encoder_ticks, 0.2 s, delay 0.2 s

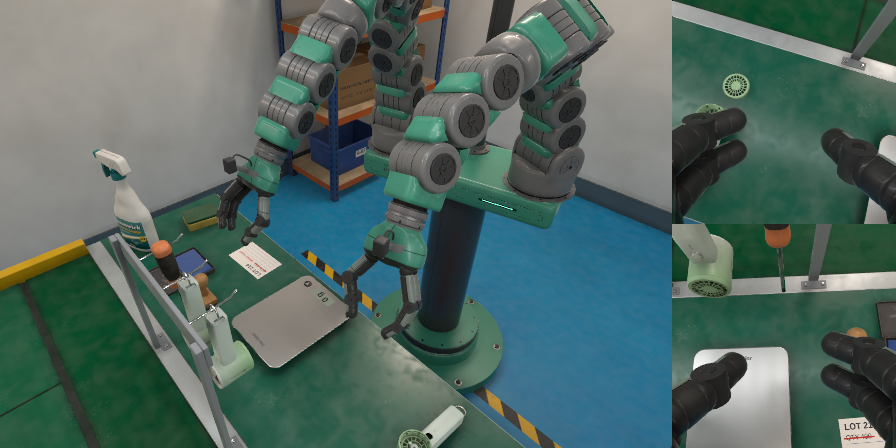R joints 3 9 -10 24 10 8 108, 754 -203 236, 57 -13 -81, -24 -97 -1, 47, tips 0 -33 145, 12 32 147, -12 32 147. L joints -35 10 23 18 120 -14 -56, 805 126 241, 57 1 -82, 1 -100 0, 47, tips 0 33 145, 12 -32 147, -12 -32 147. Camera 1198 333 756, -66 -45 -61, -56 83 -1
2084,2146,1934,2319,2158,2139,3274,47,0,-33,145,12,32,147,-12,32,147,1647,2161,2305,2254,3417,1888,1407,47,0,33,145,12,-32,147,-12,-32,147

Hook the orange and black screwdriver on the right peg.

done
